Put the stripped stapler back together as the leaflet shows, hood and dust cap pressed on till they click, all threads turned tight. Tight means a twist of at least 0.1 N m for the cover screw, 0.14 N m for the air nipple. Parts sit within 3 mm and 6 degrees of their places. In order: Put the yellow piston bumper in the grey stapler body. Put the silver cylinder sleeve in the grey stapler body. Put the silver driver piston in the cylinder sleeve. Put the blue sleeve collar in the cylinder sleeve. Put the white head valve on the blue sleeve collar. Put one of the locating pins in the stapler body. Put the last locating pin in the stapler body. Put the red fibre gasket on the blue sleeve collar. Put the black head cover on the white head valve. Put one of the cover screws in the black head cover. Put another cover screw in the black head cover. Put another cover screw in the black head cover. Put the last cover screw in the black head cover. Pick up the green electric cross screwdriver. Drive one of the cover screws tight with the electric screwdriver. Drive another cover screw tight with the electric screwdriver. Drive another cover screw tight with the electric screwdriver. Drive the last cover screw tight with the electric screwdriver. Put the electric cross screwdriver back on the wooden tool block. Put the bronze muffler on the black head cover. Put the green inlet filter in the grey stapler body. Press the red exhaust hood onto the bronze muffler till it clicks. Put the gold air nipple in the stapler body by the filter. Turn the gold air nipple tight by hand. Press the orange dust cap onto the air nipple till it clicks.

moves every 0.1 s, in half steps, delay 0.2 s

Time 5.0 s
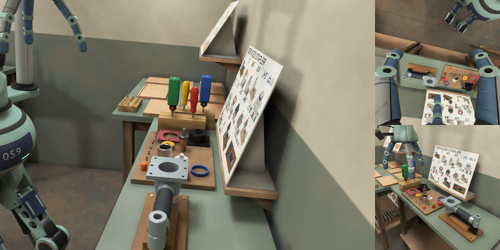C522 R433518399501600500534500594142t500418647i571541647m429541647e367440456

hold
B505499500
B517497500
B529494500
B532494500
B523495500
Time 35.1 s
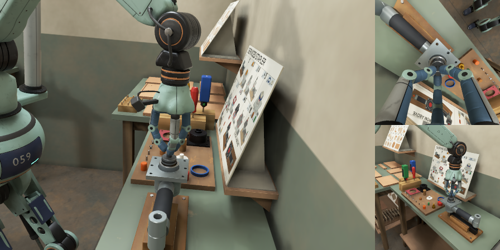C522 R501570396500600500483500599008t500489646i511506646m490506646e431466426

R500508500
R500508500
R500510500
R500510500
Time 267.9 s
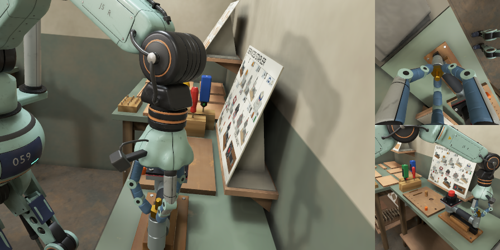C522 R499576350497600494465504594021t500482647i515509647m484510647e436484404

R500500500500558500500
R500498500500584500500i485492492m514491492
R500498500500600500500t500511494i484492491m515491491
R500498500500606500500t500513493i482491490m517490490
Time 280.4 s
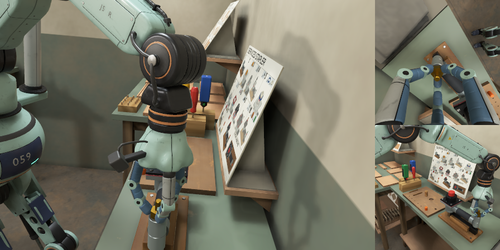C522 R499577350496600495474504596018t500483646i514508646m485509646e436485404

R500498500500608500500
R500498500500608500500
R500500500500608500500
R500498500499608501500
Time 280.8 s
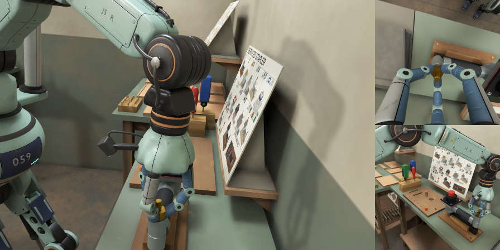C522 R499577350494600499544504590018t500483646i514508646m485509646e437488402

R499498499499610501500
R499500499500608500500
R500498500500606500500
R499498501500608500500
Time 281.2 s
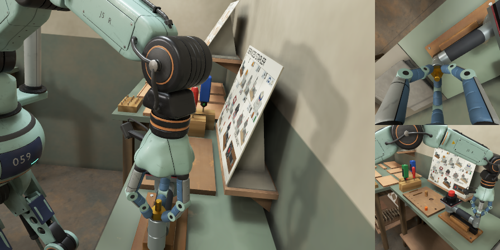C522 R499577350495600504596504528018t500483646i514508646m485509646e437489401

R499500501500608500500
R499500501500610500500
R499498501500610500500
R499500501499610501500
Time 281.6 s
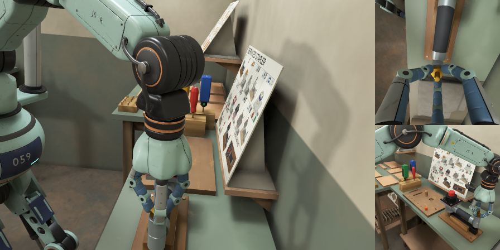C522 R499577350499600506586504449018t500483646i514508646m485509646e435488400

R499500501499606501500
R499498501500606500500
R499500501500610500500
R500500503500606500500
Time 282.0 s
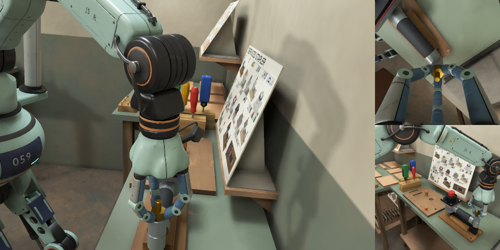C522 R499577350504600504520504402018t500483646i514508646m485509646e434485401

R500500503500584500500
R500500503500564500500
R500500503499554501500m515487490
R501500501499552501500
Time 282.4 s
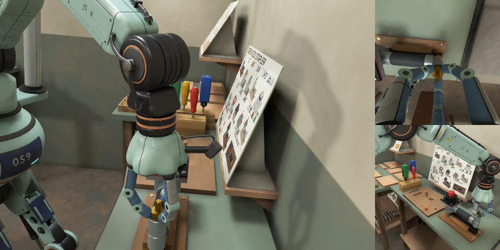C522 R499577350506600501447504415018t500483646i515507646m486510646e433482402

R500498500500552500500t500514493i479493488m513485490
R500498500500552500500
R501500499500540500500i477494488m511483490
R501498499499526499500
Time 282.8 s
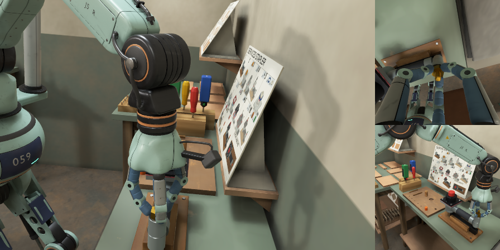C522 R499577351506600498418504442018t500483646i517506646m488512646e433481403

R500500500500498500500i476496488m510482490
hold
Rt501514493i475497488m509481490
hold
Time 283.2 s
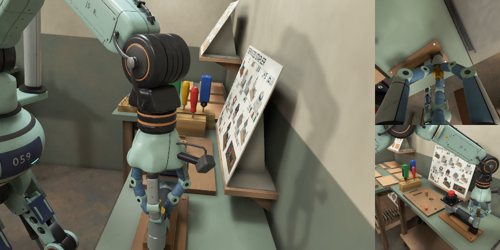C522 R499577351506600497410504456019t500483646i518505646m489512645e433481404

hold
Rt501512495i478497490m508483492
Rt500505498i491499497m504494497
Rt500499500i501500500m499500500
Rt500497500i502501500m498501500
Rt500496500i503503500m496502500
R500500500t500497500
Ri502502500
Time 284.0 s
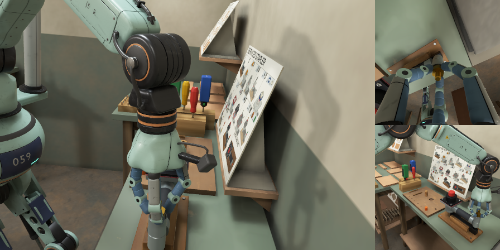C522 R499577351506600498411504455023t500481647i520506647m487513646e433481403

Rt500498500i501502500m496499501
Ri500503500m496498501
Rm496498501
R500496500i499502500
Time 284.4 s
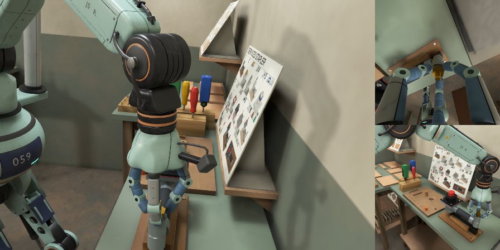C522 R499577351505600498411504455029t500478646i522509647m484514646e433481403

R500472500
R500444500m499500500
R496434516
R491434537
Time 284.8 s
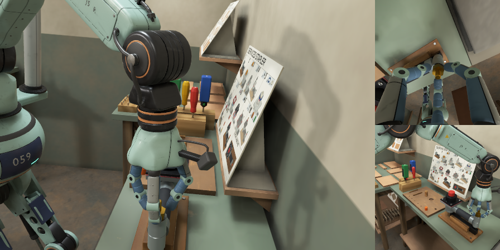C522 R499575351506600498411504455031t500477646i521512647m480512647e432480404

R487448566501500501500
R483462588
R480476599501500504500
R477488602
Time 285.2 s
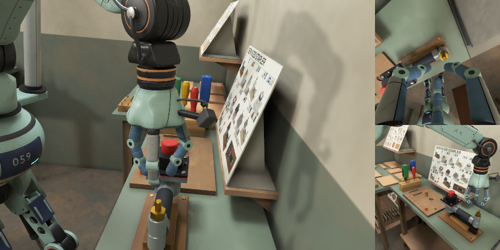C522 R497561359506600498411504455031t500477646i521512647m480512647e428470411

R478500603
R480508602i499500500m500499500
R480514602503500503500t500503499i495497498m505497498
R480522599t500501500i499499500m501499500
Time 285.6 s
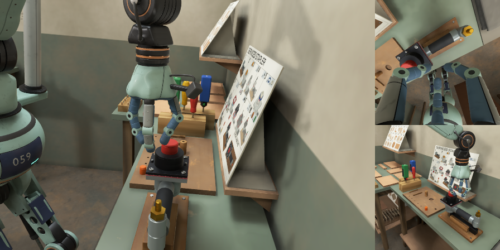C522 R492558381504600498411503455031t500477646i521512647m480512647e421459423

R478532597
R480538593501500501500
R481546589501500504500
R484558586
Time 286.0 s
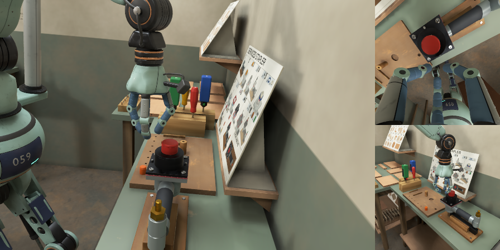C522 R488563404503600498411502455027t500478646i519511646m481511646e417454432

R484570578
R486578568
R490586552501500501500
R493590535503500503500
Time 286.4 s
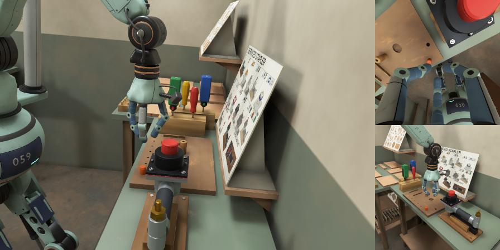C522 R484576423501600498411500455028t500478646i519511647m481511647e420455437

R496580521
R499560510
R500532503
hold
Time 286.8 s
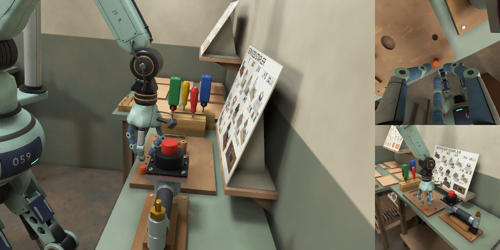C522 R482595431499600500411499455028t500478646i519511647m481511647e430462439

hold
hold
hold
R500506500
R500512500
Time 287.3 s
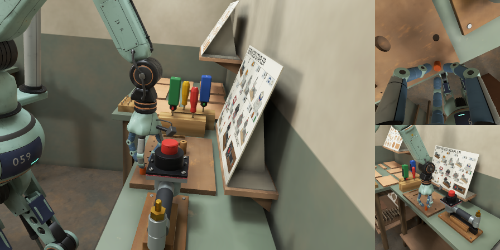C522 R482599432500600500411500455028t500478646i519511647m481511647e433465438

R500518500
R500520500
R500518500
R500514500
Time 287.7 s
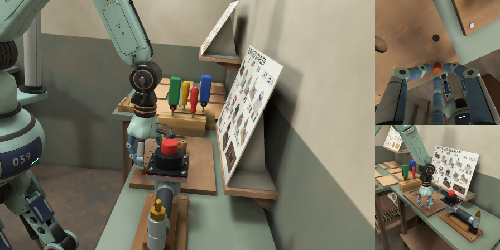C522 R482602432500600500411500455028t500478646i519511647m481511647e434466438

R500510500
R500506500
hold
hold
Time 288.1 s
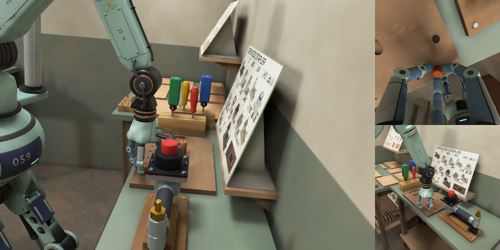C522 R482605432500600500411500455028t500478646i519511647m481511647e436468438

Rt500505500i495498500m504498500
hold
Rt500505500i495498500m504498500
Rt500505500i495497500m504497500
Rt500505500i496497500m504497500
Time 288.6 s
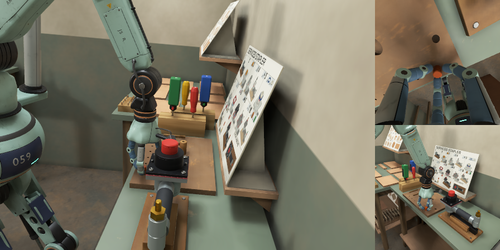C522 R482605432500600500411500455022t500481646i516510647m483510647e437468438

Rt500502500i495497500m505497500
Rt500505497i493496496m507496496
Rt500510494i486492491m514492491
Rt500515492i481489487m519490487
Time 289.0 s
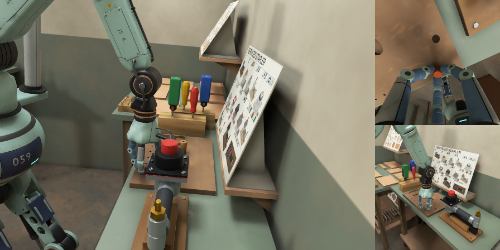C522 R482605432500600500411500455015t500485647i513508648m486508648e436468438

hold
Rm518491489
hold
hold
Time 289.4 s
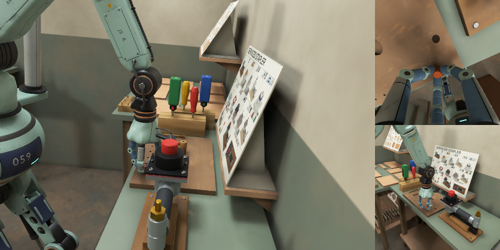C522 R482605432500600500411500455013t500486646i512507646m487507646e437468438

R500492500
R500480500
R500452494
R501424487
R506408475
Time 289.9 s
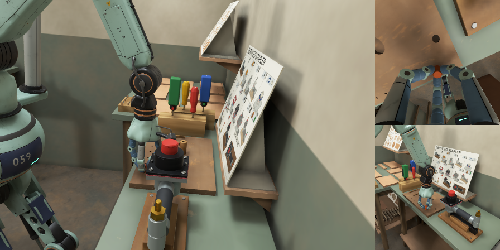C522 R483603432500600500411500455013t500486646i512507646m487507646e435467438

R507408462
R510414445
R514418432
R517428424
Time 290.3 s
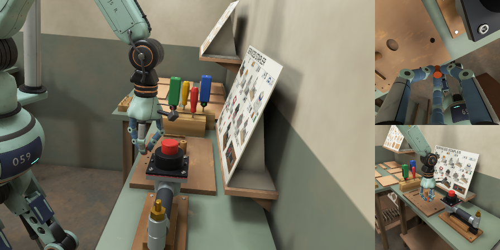C522 R483584426500600500411500455013t500486646i512507646m487507646e424458438

R517438415
R519448408
R520454404
R523462401
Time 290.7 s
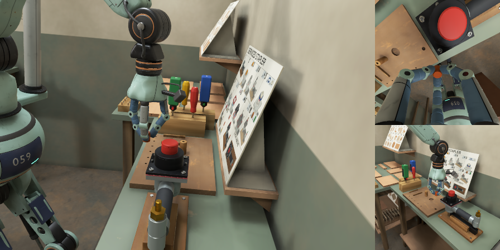C522 R487568410500600500411500455013t500486646i512507646m487507646e419455433

R520472401
R520478398
R522484397
R522494394500500500500
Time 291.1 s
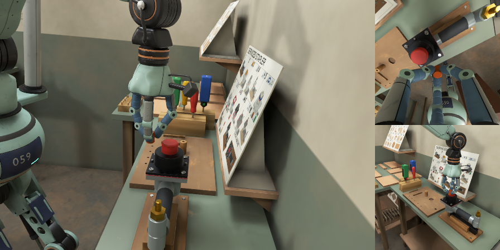C522 R491559388500600500411500455013t500486646i512507646m487507646e421459425

R523504395
R523518398
R519530408
R513538436
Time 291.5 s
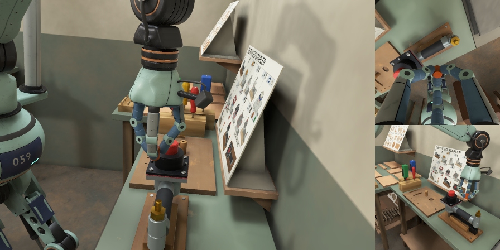C522 R496557365499600501411500455013t500486646i512507646m487507646e428469413

R509540466
R503526489
R500508497
R500500500
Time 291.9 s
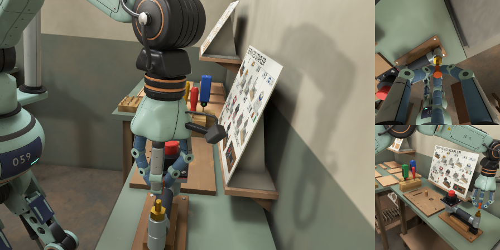C522 R499565350499600501411500455013t500486646i512507646m487507646e433482403

hold
hold
R499502501
R499506501
R501508501
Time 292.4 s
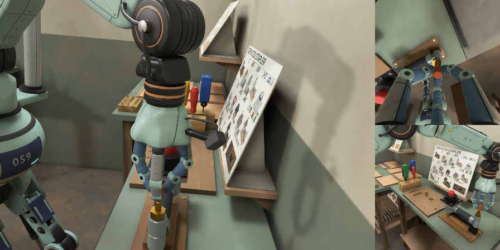C522 R499566350500600500411500455013t500486646i512507646m487507646e433482403

R501510501
R500512500
R500512500
R500510500
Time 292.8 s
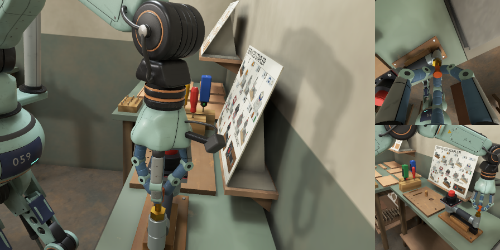C522 R499568350500600500411500455013t500486646i512507646m487507646e433482403

R500510500
R500510500i481490487m518492490
R500510500
R500510500
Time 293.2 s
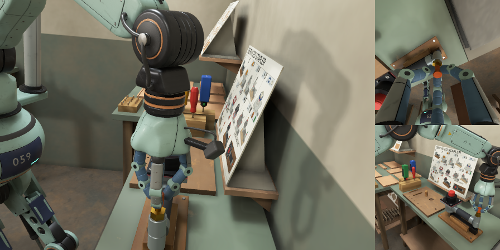C522 R499570350500600500411500455013t500486646i512507646m487507646e434483403

R500508500
R500508500
R500508500
R500512500
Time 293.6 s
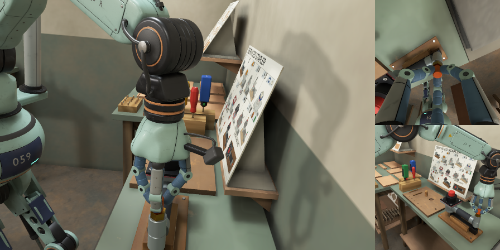C522 R499572350500600500411500455012t500486646i512507646m487507646e434484403

R500514500
R499516499
R499518499
hold
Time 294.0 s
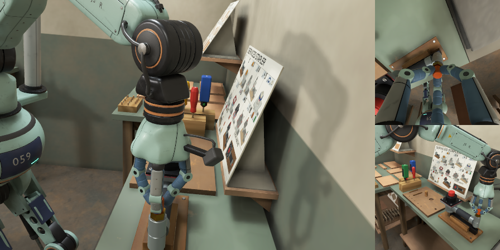C522 R499573350500600500411500455012t500486646i512507645m487507646e434484403

R501502499500500500500i482490490
R500500500
R499504499
hold
hold
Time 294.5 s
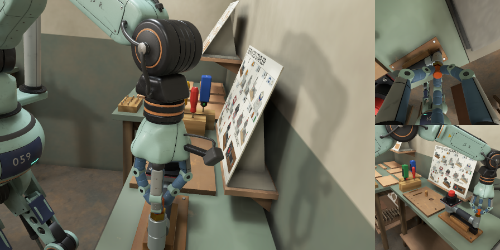C522 R499573350500600500411500455013t500486646i512507646m487507646e434483403

hold
R499498499
R500496500
R500496500
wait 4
Rt500507497i490495495m510496495
R499500499t500499500i499500500m501500500
Rt500498500i502501500m498501500
R499496501t500496500i504502500m497502500
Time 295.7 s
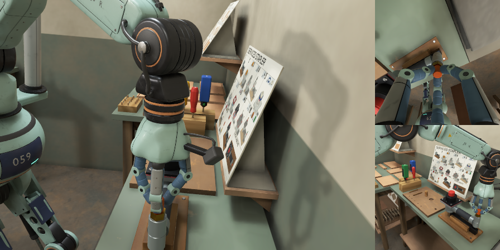C522 R499572350500600500411500455014t500485646i513507646m487507646e434483403

R500480500m497502499
R499464501m498502500
R489450508t500499500i502501500m498501500
R476440518t500499500i502501500m499501500
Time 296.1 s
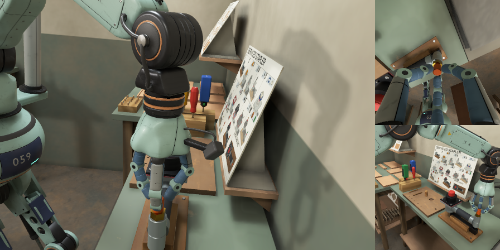C522 R499569350500600500411500455021t500481646i516509647m484509646e434482403

R463438528t500498500
R453436535501500501500
R447438538
R446444539
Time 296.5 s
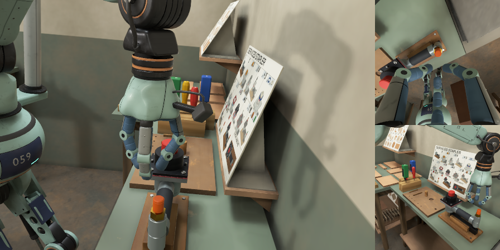C522 R493556355501600500411500455025t500480646i518510647m482510646e428473408

R446454539
R449466537
R463484528
R479504515
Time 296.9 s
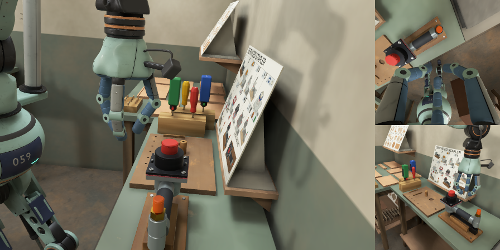C522 R481545364501600500411500455025t500479646i518510647m482510646e417459416

hold
hold
hold
hold
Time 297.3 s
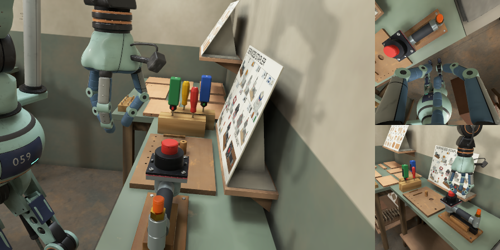C522 R477544367500600500411500455025t500479646i518510647m482510646e413455420

hold
hold
hold
hold
